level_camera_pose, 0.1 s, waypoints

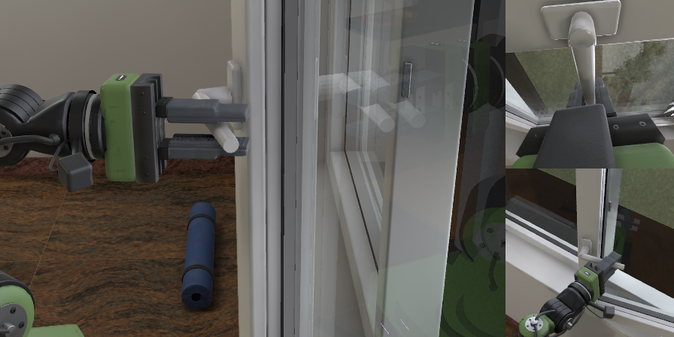R -20 317 726, 99 -1 -10, 0 -99 11, 22. Camera 1786, -1 44 90, 100 1 0
R495579431599499490500401511022

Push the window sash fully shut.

R501576433599495490496401513000
